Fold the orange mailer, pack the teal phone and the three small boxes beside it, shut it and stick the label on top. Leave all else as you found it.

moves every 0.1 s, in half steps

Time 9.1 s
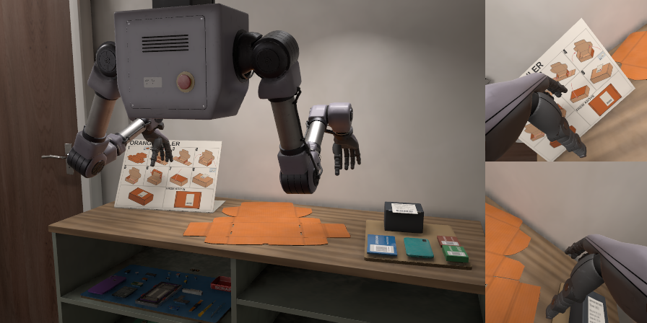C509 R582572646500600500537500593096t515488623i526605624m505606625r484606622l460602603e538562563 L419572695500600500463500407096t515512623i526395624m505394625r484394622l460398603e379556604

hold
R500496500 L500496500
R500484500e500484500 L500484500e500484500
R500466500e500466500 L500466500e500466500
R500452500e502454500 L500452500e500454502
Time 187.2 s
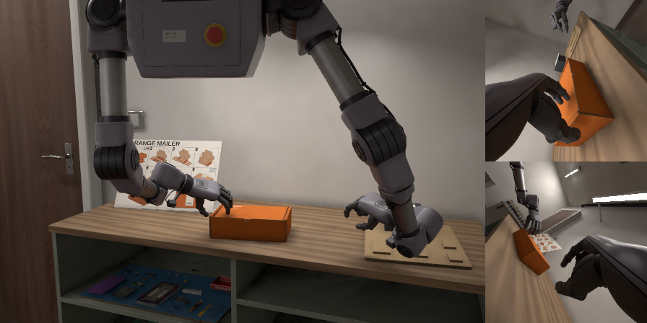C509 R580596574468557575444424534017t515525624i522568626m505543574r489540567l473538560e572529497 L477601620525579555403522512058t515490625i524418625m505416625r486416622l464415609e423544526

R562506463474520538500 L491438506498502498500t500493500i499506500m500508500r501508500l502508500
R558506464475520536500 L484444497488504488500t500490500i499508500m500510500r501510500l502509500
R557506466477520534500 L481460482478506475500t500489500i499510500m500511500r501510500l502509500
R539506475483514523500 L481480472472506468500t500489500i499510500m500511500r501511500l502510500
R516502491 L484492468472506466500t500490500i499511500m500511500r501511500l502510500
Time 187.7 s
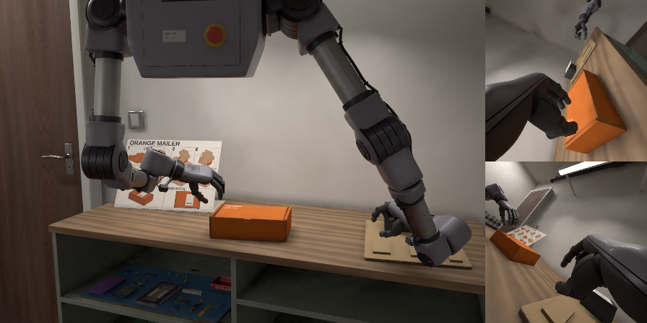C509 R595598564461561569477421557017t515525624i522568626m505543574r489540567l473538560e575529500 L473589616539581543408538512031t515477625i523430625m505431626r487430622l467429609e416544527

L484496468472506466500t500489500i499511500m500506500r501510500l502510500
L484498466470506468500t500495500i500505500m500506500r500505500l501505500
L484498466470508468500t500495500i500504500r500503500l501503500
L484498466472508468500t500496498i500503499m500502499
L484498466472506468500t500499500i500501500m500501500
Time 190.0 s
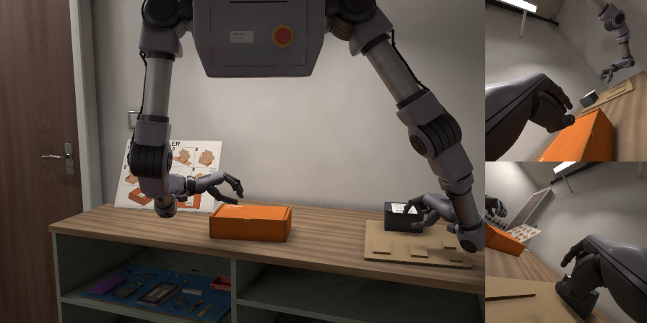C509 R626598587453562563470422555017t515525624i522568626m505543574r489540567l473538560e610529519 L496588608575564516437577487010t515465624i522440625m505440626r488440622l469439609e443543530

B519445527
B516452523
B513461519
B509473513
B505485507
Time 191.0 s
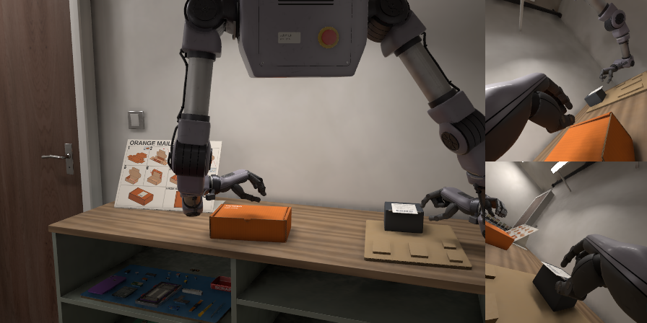C509 R643598603449562560467422552017t515525624i522568626m505543574r489540567l473538560e635529536 L512588615573564521438576482010t515465624i522440625m505440626r488440622l469439609e468543533

hold
R484508519
R468516539t500502500i500498500
R461514543t500504499i499496499m500500499r500500499l500500499
R467510536t500501500i500498500m500500499
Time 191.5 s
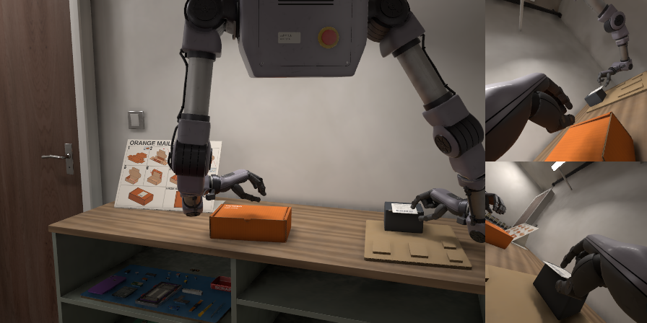C509 R637600610449562560467421552013t515527624i522566625m505543574r489540566l473538559e633531539 L512588615573564521438576482010t515465624i522440625m505440626r488440622l469439609e468543533

R479506524t500503500i500496500m500501500
R486502518i500496500m500500501
Rt500503500i500495500
Rt500503500i500495500
Rt500503500i500495500
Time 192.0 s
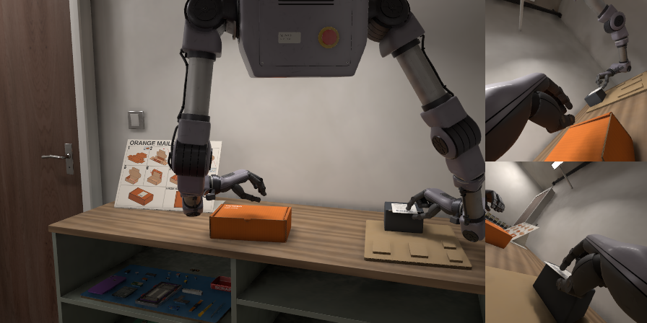C509 R635601613449562560467422552006t515530624i522560626m505544575r489540566l473538559e631532540 L512588615573564521438576482010t515465624i522440625m505440626r488440622l469439609e468543533

Rt500503500i500495500
Rt500503500i500495500
Rt500503500i500495500
Rt500504501i500494500
hold
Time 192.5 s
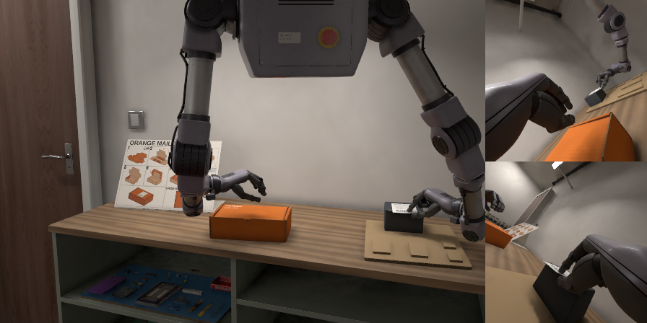C509 R635601613449562560467422552000t515535625i521553626m505544575r489540566l473538559e631532540 L512588615573564521438576482010t515465624i522440625m505440626r488440622l469439609e468543533

Rt500505500i500500499
Rt500507499i500500499
R498498500t500504499i499494498m500500499
R498482498t501507497i499488496m500500498r500500499l500500499
R497460493t501511496i498483494m500500497r500500497l500500497
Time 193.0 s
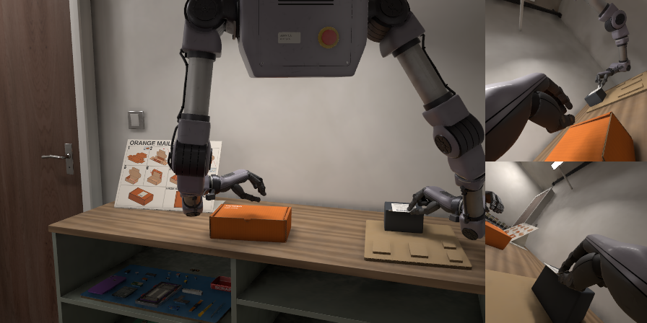C509 R634598613449562560467422552000t515540624i521551625m505544573r489540565l473538558e632531537 L512588615573564521438576482010t515465624i522440625m505440626r488440622l469439609e468543533

R483438482t502513495i499485494m500500497
R460424474m500500497r500500497l500500498
R429436478502496500500t503514495m500500497r500500497l500500498
R403456487502490502500m500500497l500500498
R391478497502484502500m500500497r500500497l500500498
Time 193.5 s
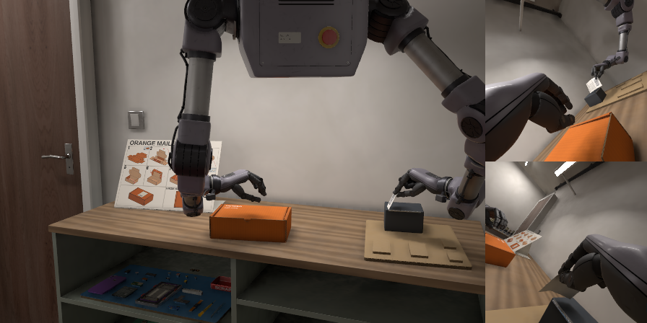C509 R617583608446562557464422551000t514541624i521549625m505544568r489540560l473538554e637520517 L512588615573564521438576482010t515465624i522440625m505440626r488440622l469439609e468543533

R387492503500480500500m500500497l500501498
R389498507500480500500i499487494m500500497r500501497l500501498
R387500507500480500500
R389500507500478500500t504514495m500500497l500501498
R386500509500478502500m500501498r500501499
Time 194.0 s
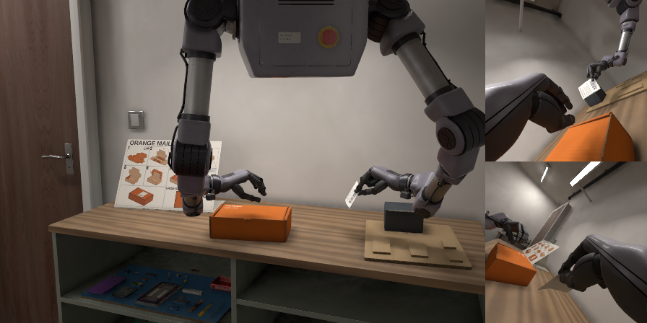C509 R587583610437562547455422543000t514541624i521549625m505544564r488541557l473539552e625527515 L512588615573564521438576482010t515465624i522440625m505440626r488440622l469439609e468543533

R386500509500478502500
R387502507500478500500
R386502509500478500500m500501499r500501499l500501500
R386500509500478502500
R386500509500478502500
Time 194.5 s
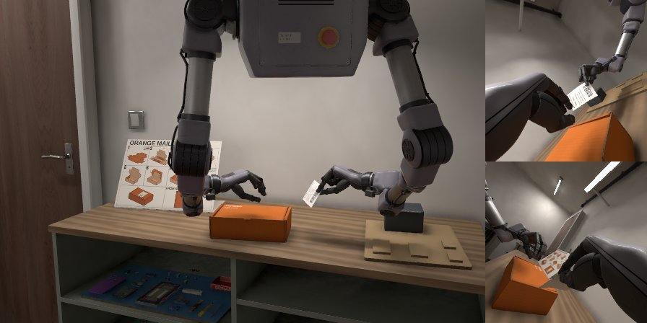C509 R557583611429562534448421534000t514541624i521549625m505545562r488543556l472540551e606536520 L512588615573564521438576482010t515465624i522440625m505440626r488440622l469439609e468543533

R384502508500478500500
R389502507500478500500
R399502507498480500500
R434500506498486502500
R473500501
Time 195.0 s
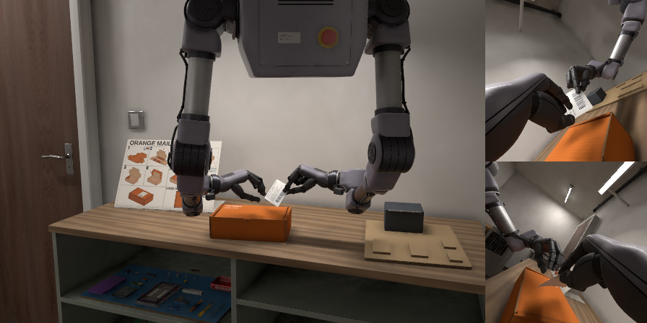C509 R533583613425561524444421526000t514541624i521549625m505545562r488543556l472540551e589541527 L511588615573565521438576482010t515465624i522440625m505440626r488440622l469439609e468543533

R498502498
Rt504509497i499491496
Rt504505498i499494498m500499501
Rr500500501l500500501
Rm500499502r500500502
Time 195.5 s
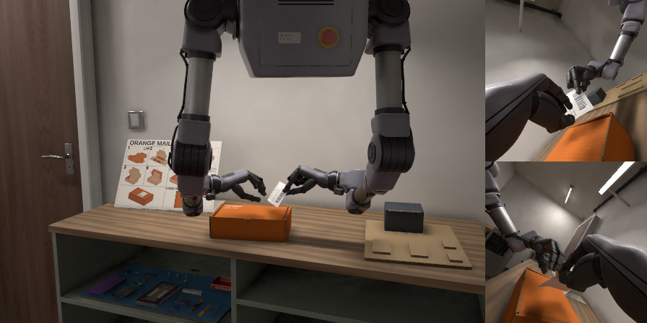C509 R534583613425561523444421526000t514540624i521549625m505545563r488543556l472540552e588541528 L512588615573564521438576482010t515465624i522440625m505440626r488440622l469439609e468543533

Rl500499501
R498502502
hold
R500500500
hold
B500504496
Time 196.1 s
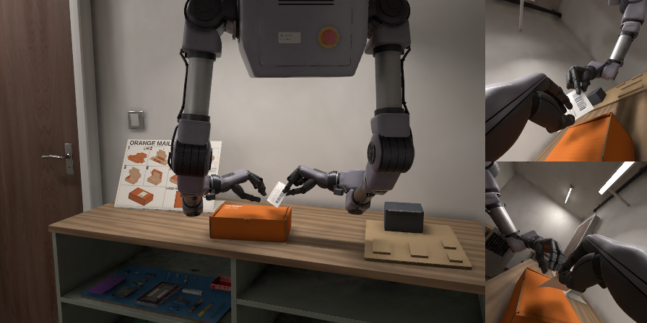C509 R533583613424561523444421526000t514540624i521549625m505544564r488543557l472539552e588541528 L512588615573564521438576482010t515465624i522440625m505440626r488440622l469439609e468543533

B501513486
B502526471
B503539456
B505551443
B506558436
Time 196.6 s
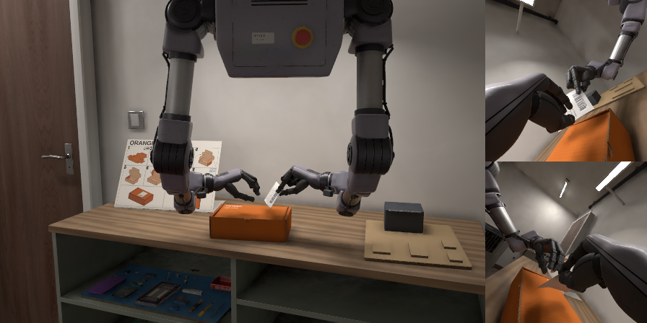C509 R527583612428561532448421533000t514540624i521549625m505544564r488543557l472539552e571541522 L506588617575564512436576490010t515465624i522440625m505440626r488440622l469439609e452543542

B507561431
B507561431
B507559433
B506552441
B504543451
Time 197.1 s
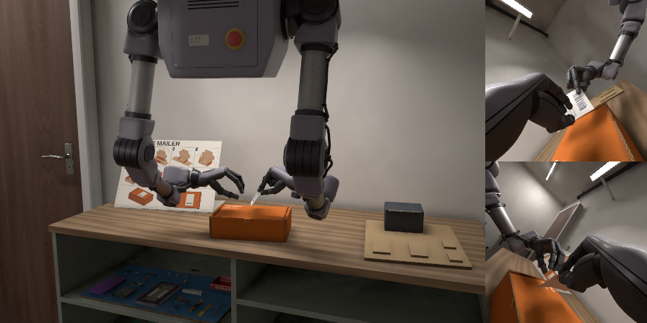C509 R513583616438561549458421545000t514540624i521549625m505544564r488543557l472539552e533541517 L493588625576565493436576506010t515465624i522440625m505440626r488440622l469439609e424543565

B503531465
B501518479
hold
hold
hold
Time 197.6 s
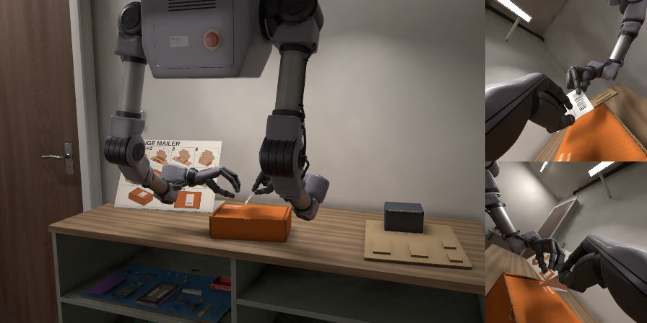C509 R509583617442561553461421548000t514540624i521549625m505544564r488543557l472539552e523541517 L491588628575564488436576510010t515465624i522440625m505440626r488440622l469439609e417543573

Rt504508498i499495498m500500501
hold
hold
hold
R485522503 L509504506
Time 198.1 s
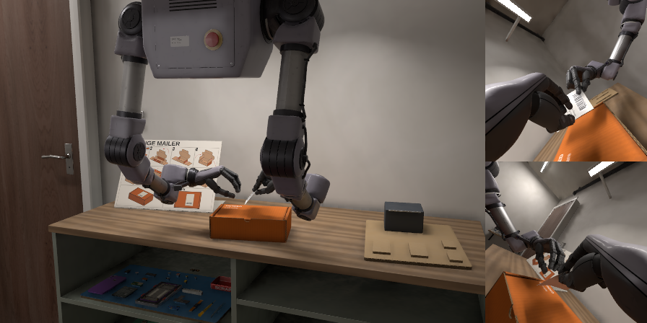C509 R510583617441561553461421548000t515540624i521549625m505544565r488543557l472539552e523541517 L491588628576564488436576510010t515465624i522440625m505440626r488440622l469439609e417543573

R475544505 L516506511
R478544506 L520506514
R496530501t504509497r500499500 L520506512
R511522498t504508497m500500499 L522508510
R519518498 L522510510
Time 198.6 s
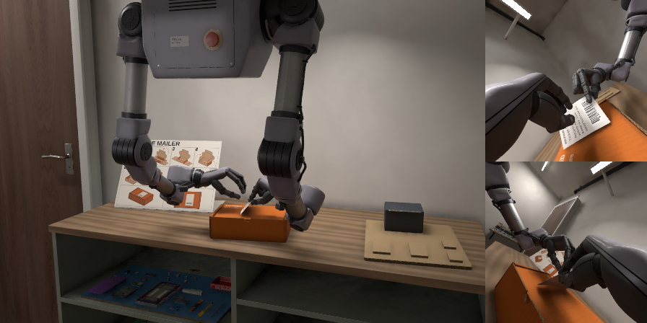C509 R507592618441561553461421548000t515540624i521549625m505544565r488542558l472539552e522542521 L496589631576564488436577510010t515465624i522440625m505440626r488440622l469439609e421544577

R519518498 L532518502
R517520495t504508498 L542524492
R515522497 L543526488
R511520498t503506498i500497499m500500501 L534524492
R504512499t501502499i500499500m500500501 L521520496
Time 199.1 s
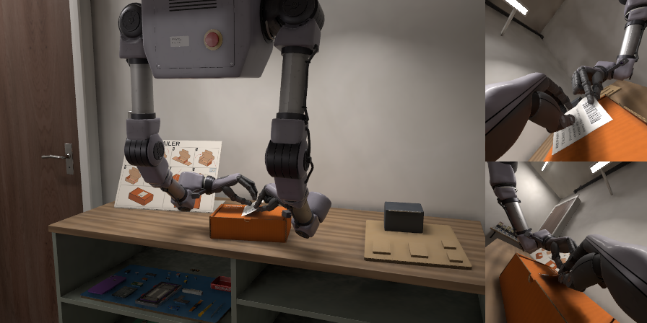C509 R511597617441561553461421548000t515539624i521549625m505544565r488542557l472539552e526543524 L505595630576564488437577510010t515465624i522440625m505440626r488440622l469439609e430545579

Rt500499500i500501500m500500499 L511518498
R500500500m500500499 L504514499
R498498502t500499500i500501500 L500510500
R497496504t500499500 L500508500
Rt500497500i500503501
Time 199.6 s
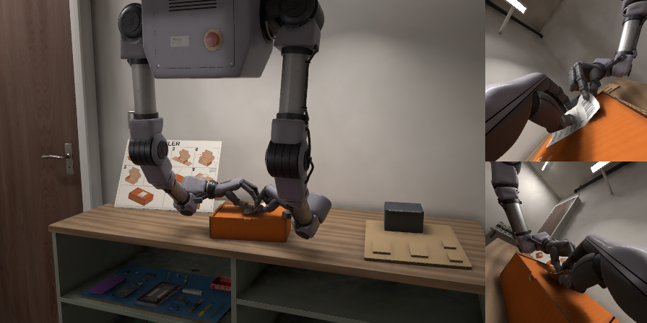C509 R511598617442561553461421548000t514538624i521551625m505544564r488542557l472539552e526543524 L507599629576564488436577510009t515465624i522440625m505440626r488440622l469439609e432545581

R500498502t501492500i501507501m500499503r500499502l500499502
Rt501487499i501512500m500500506r500499505l500499504 Lt499501500
Rt501487500m500499507r500499506l500499505
Rt500490500m500500506r500499505l500499504 Lt500501500
Rt500494500i500502500m500500504r500500504l500499503
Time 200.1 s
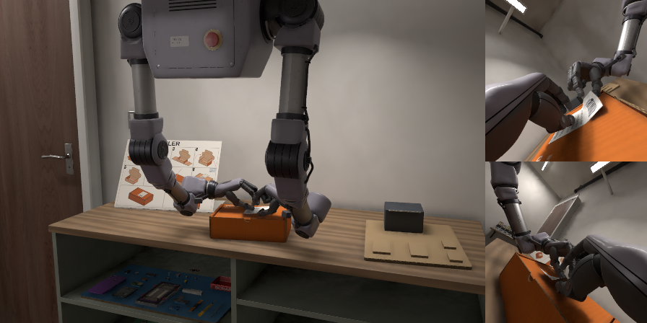C509 R511597617442561553461421548014t515524624i522562626m505543571r489540563l473538557e526543524 L507599630576564488436576510010t515466624i522440625m505440626r488440622l469439609e432545581

Rr500500502
Rt500499500l500500501
R500500498t500500501m500500501
Rt500501501
Rt500502500
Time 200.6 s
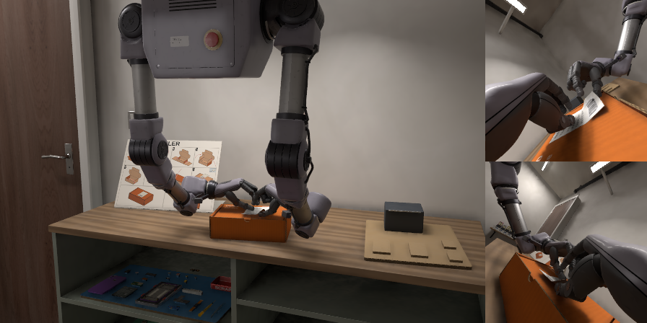C509 R511597617442561553461421548017t515522624i522563626m505543574r489540566l473537559e526543524 L507599630576564488436576510011t515466624i522440625m505440626r488440622l469439609e432545581

Rt500503500
Rt499503500
Rt499503500
hold
hold
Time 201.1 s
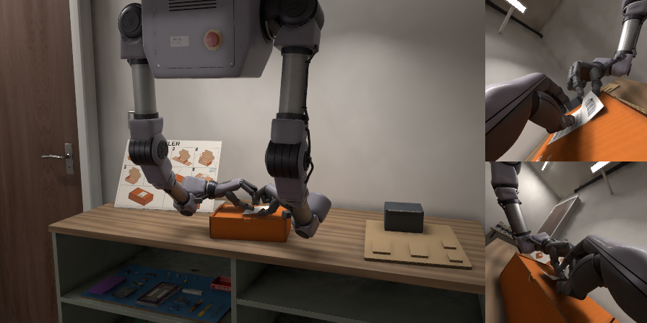C509 R511597617442561553461421548013t515526624i522563626m505543574r489540566l473537559e526543524 L507599630576564488436576510010t515466624i522440625m505440626r488440622l469439609e432545581

R500496502t500504500i500502500 L500508500
R500494502 L500516500
L500520500
Rt501503500 L500520498
Rt502503500 L503516496t498508503
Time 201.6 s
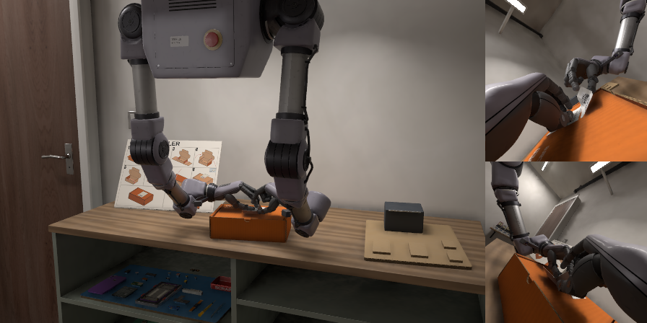C509 R511597617442561553461421548011t514528624i522565626m505543574r489540566l473537559e526543524 L507601630576564488437577510002t517458622i522440625m505440626r488440622l469439609e432545583

R500500498498500498500 Lt498512504
R503500496493500495500 Lt497516505
R503498494487500491500 Lt497519505
R505498493484500489500t502501500 Lt497521505
R506498491482500486500 Lt496523505
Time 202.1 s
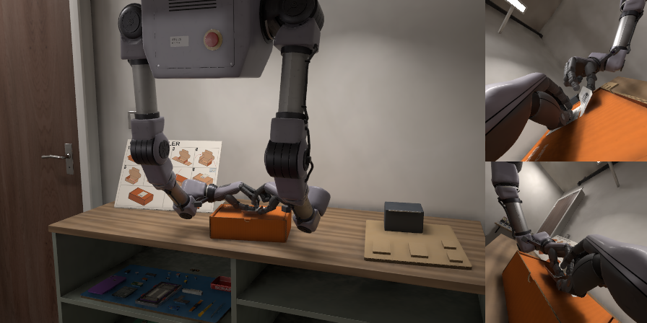C509 R511597617445567549457426552011t514528625i522565626m505543574r489540566l473537559e526542521 L507602630576564488437577510000t517455622i522440625m505440626r488440622l469439609e432545583

R509498487482500486500t503502499 Lt496525505
R509498485480500486500t503502499 Lt495527505
R512496482484500487500 Lt494529505
R514492480488500490500 Lt493532505
R519488473 L498510500t492534505
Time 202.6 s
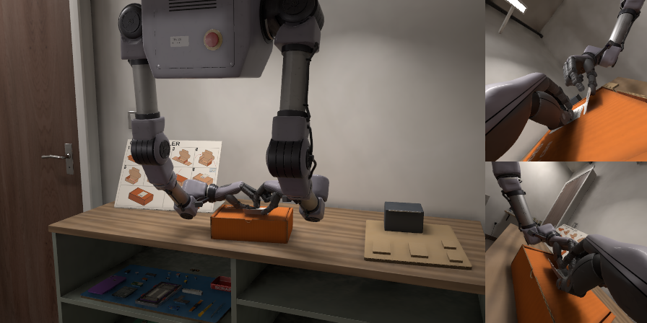C509 R513597614454581537449442563009t515530624i522565626m505543574r489540566l473537559e527541516 L507602630576564488437577510001t519456622i522440625m505440626r488440622l469439609e433545583

R522484470t502499499 Lt491535504
R517488475498500500500 Lt491537504
R509492485t502499499 Lt490537503
Rt499499500
Rt498499501 Lt491537503
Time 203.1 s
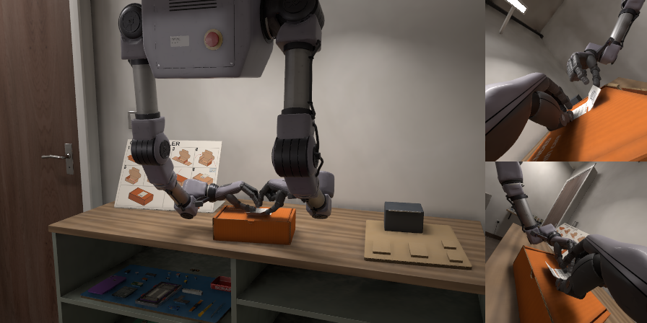C509 R517595610455582536448443564010t517529624i522565626m505543574r489540566l473537559e529540512 L508601629576564488437577510002t517458622i522440625m505440626r488440622l469439609e433545583

hold
Lt491538504
Lt491539504
R498498502 Lt491540503
hold
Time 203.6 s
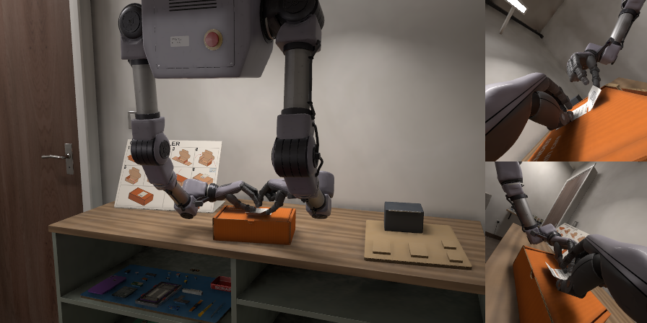C509 R516595610455582536448443564011t515528625i522565626m505543574r489540566l473537559e529540512 L508601629576564488437577510003t516458623i522440625m505440626r488440622l469439609e433545583

R498500502
hold
hold
R501500496
R506498489 Lt491540503
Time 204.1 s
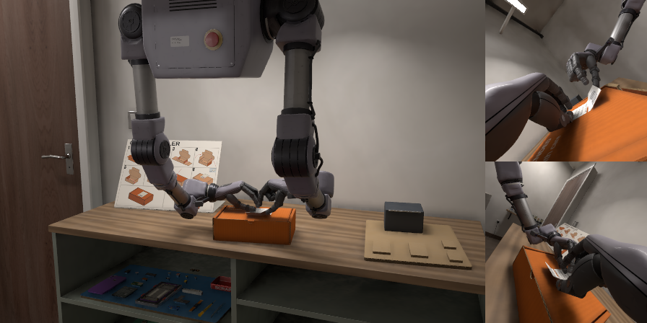C509 R516595610455582536448443564011t515528625i522565626m505543574r489540566l473537559e529540512 L508601629576564488437577510003t516458622i522440625m505440626r488440622l469439609e433545583

R512496482
R514496478
R509498485 Lt491541503
hold
hold
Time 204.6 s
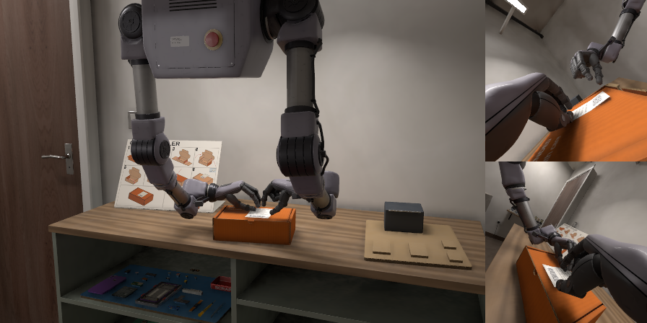C509 R519595606455582536448443564011t515528625i522565626m505543574r489540566l473537559e532539508 L508601629576564488437577510003t517459622i522440625m505440626r488440622l469439609e433545583

R497498506507484505500 L498510500
R494498509512468510500 L498506500502502502500
R493498513516460513500 L500504502
R491498513516460513500 L498506502
R491496513516460513500 L498508502t491535501
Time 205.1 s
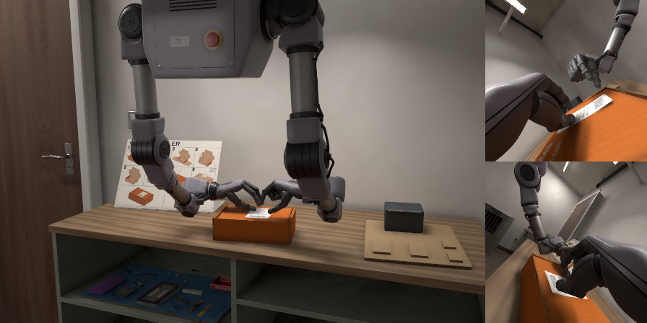C509 R518594608439573531440432542011t515528625i522565626m505543574r489540566l473537559e537543521 L508600629576564487437577511009t516464624i522440625m505440626r488440622l469439609e433545582

R491498515514460513500 Lt492533501
R483502525512464510500
R475508536513468509500t500502500i500498500 Lt492531501
R472524537507480505500t500506500i500495500 Lt492530501
R478538532502492502500
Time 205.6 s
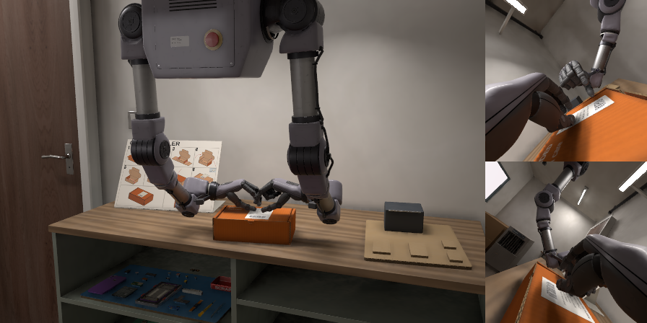C509 R513595613426564519438424516010t515529625i522564626m505543574r489540566l473537559e541545543 L508599629576564487437577511010t516465624i522440625m505440626r488440622l469439609e433545582

R484534517t500503499i500497499 Lt492529501
R495520507t501510497i499490497m500500498r500500499l500500499 L497510504t492528501
R498510498t500501500i500499500m500500499r500500501l500500501 L501510506
R497506493t500504499i499495499m500500499r500500499l500500499 L504510509
R496502489t500508497i499492496m500500497r500500497l500500498 L510508514t491527502
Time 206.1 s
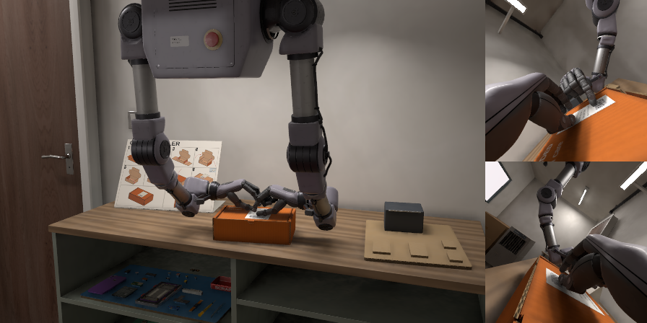C509 R510601616425564518438423515000t515539623i521556624m505543573r489540566l473537559e541544548 L509599629576564487437577510010t517466624i522440625m505440626r488440622l469439609e433545582

R497502485t499495502i500503501m500500501r500500501l500500501 L513508517
R499500485t500493502r500500502l500500501 L513510517
R499500484 L513510517t490525502
R497502485t500494502 L513510517
R498502487t500493502 L510508512
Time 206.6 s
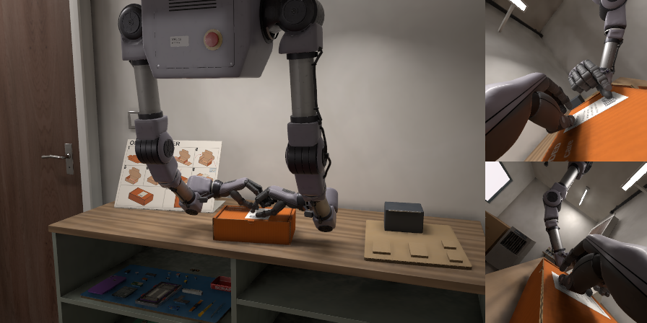C509 R510601612425564518438423515000t515539623i521559625m505543574r489540566l473537559e540545544 L511599633576564487437577511011t515466624i522440625m505440626r488440622l469439609e435545586

R498492491 L509500508t492525501
R499484494t500492502 L505494505t492524501
R498486498t500494501 L502494502t493521501
R500494500t500499500
Rt500502499 Lt497514501
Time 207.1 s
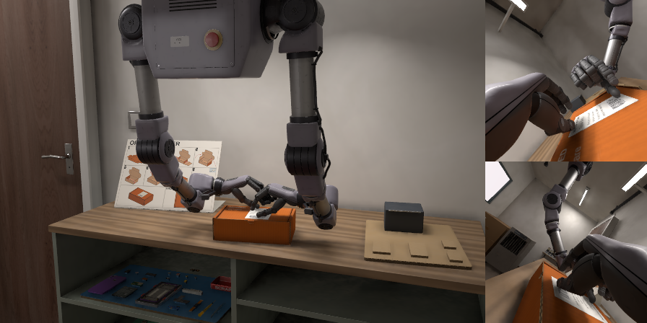C509 R509598611426564518438423515005t515531625i521559625m505543574r489540566l473537559e539545541 L512597634576564487437577511018t511474625i522440625m505440626r488440622l469439609e435545586

Rt500503499 Lt498512501
Lt499510501
Rt500501500 Lt500508501
Lt500507500
R500502500 Lt501505500
L500504500t502504500
Lt502503501
Lt502501501
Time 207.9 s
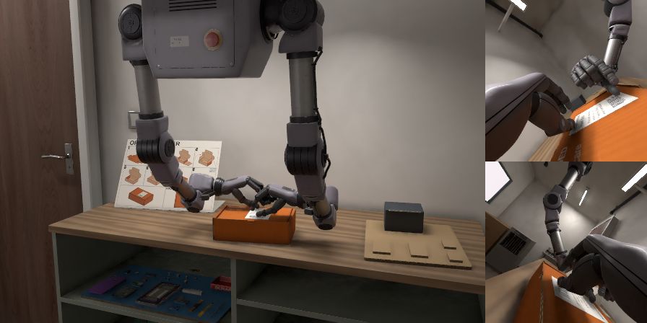C509 R509598611425564518438423515002t515534624i521559625m505543574r489540566l473537559e539545541 L512597635575564487437576511017t513472625i522440625m505440626r488440622l469439609e436545586

Lt502500501
R510490500t500496500i500504500 L488490498t503505500i500496500m500495500r500495500l499496500
R527470499t500493500i501508500 L469468494500498502500t502509500i501492500m500492500r499492500l499493500
R545460497498500498500t500490500i501510500 L445456489499498504500t501507499i501489500m500489500r499491500l498492500
R563462492499502494500t500489500i501511500 L424464483501498506500t500505499i501489500m500490500r499490500l498491500
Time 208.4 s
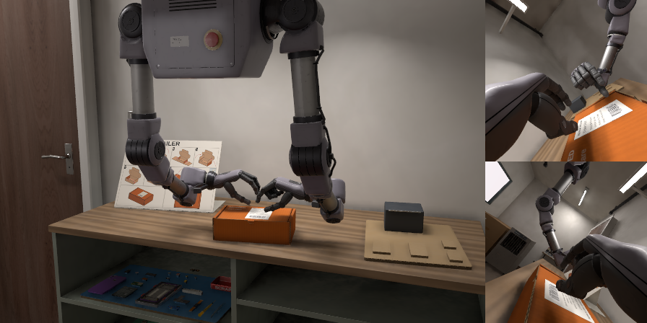C509 R515593610426565518437424516012t515527624i522566625m505543574r489540566l473537559e542545539 L506592634574566488435575511031t516479625i522433625m505433626r487433622l468432610e429545581

R573468490498504491500 L410472481500496508500l498492500
R578472486498504489500 L406476478500496510500l499495500
R578476484498504489500t500498500 L408478478500496510500
R582476485496504489500 L406478480502496511500
R578478486496504489500 L408478478502496511500
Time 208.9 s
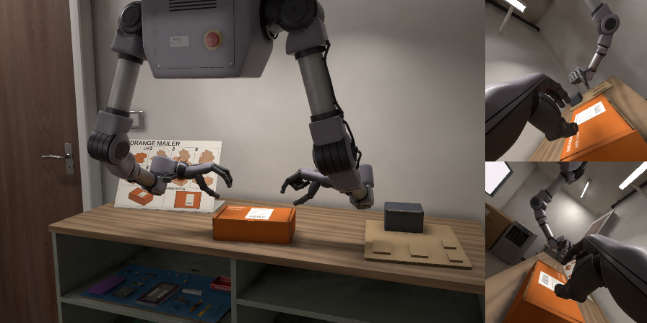C509 R538585606434573518430432520024t515520624i523573625m505543574r489540566l473537559e555542531 L478585628567574492427568509040t515481624i523425625m505426626r487426622l466425610e407541570

R580476487498504489500 L405478478500498510500
R576478486498504489500 L410480479500498508500
R574480488498502489500 L414480481502496509500
R555484490498502491500 L434484485500498508500
R525492497 L471494492
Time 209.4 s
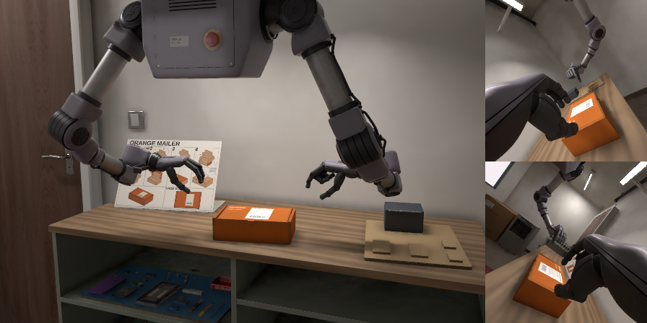C509 R556580603441579518425438523024t515519624i523573625m505543574r489540566l473537559e569536527 L457580623561579494421561507040t515481624i523425625m505426626r487426622l466425610e383529565

L496500499
hold
hold
R498502500
hold
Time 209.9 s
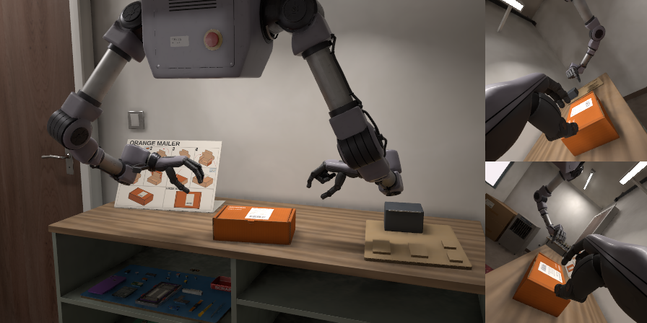C509 R556580603441579519425438523024t515519624i523573625m505543574r489540566l473537559e570536527 L457580623561579494422562507040t515481624i523425625m505426626r487426622l466425610e382528565

hold
hold
hold
hold
hold
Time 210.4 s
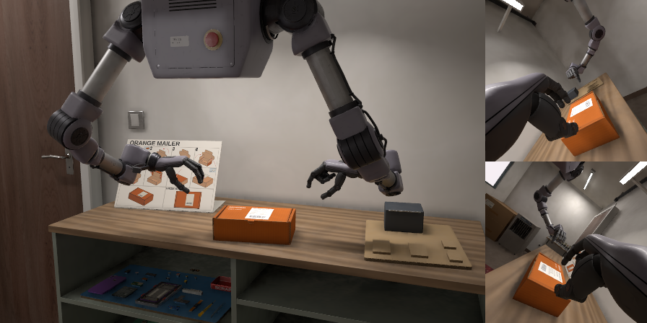C509 R556580603441579519425438523024t515519624i523573625m505543574r489540566l473537559e570536526 L457580623561579494422562507040t515481624i523425625m505426626r487426622l466425610e382528565

done
